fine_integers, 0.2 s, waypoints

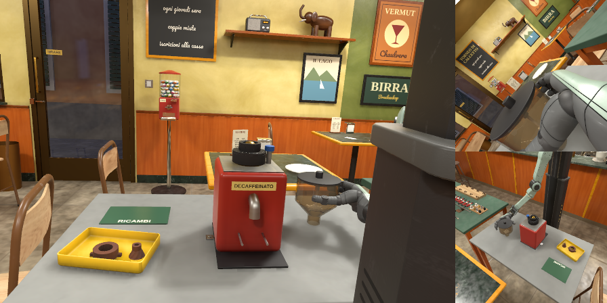R 612 18 114, 44 90 -9, 90 -44 0, 115, tips 19 -28 138, 27 140 139, 5 141 141, -16 141 136. Camera -325 216 418, 97 11 -21, 12 -99 5
61156,1768,11370,-16116,-10097,-14801,11520,1936,-2763,13811,2701,14032,13910,516,14083,14054,-1582,14144,13560

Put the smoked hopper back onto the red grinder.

61427,2388,11383,-16140,-10068,-14757,11520,1934,-2217,14216,2701,13532,14310,517,13426,14461,-1582,13594,13961
